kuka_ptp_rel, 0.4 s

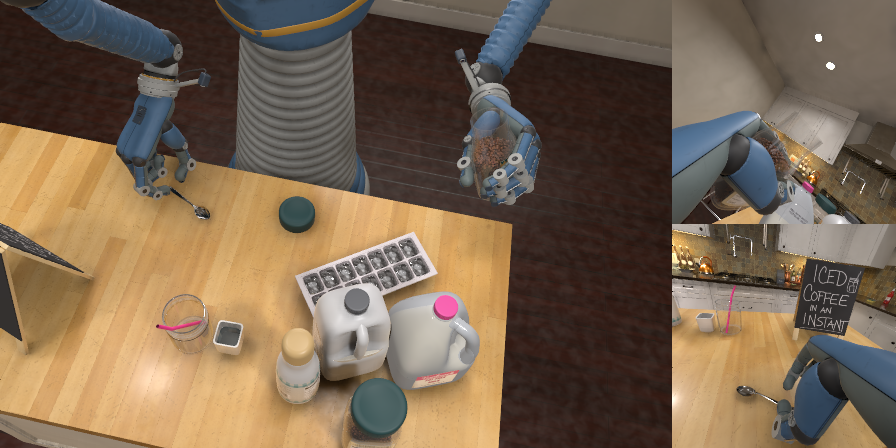R joints 107 55 -7 138 -1 81 23, 346 -550 34, 36 10 -93, 29 -96 0, 9, tips 29 50 176, 32 101 179, 10 70 119, -18 64 107. L joints 74 26 68 87 -56 49 23, 818 -78 281, 40 -90 -16, -86 -31 -41, 20, tips 27 -49 196, 37 -101 197, 8 -89 198, -22 -100 193. Torso joints 532. Camera 1205 -733 1246, -40 32 -86, 55 83 5

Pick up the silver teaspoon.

R: PTP_REL {A1 -3.47, A2 0.33, A3 2.59, A4 -2.02, A5 -0.25, A6 -0.28, A7 0.77}
R: GRIP(9.2)
L: GRIP(4.9)
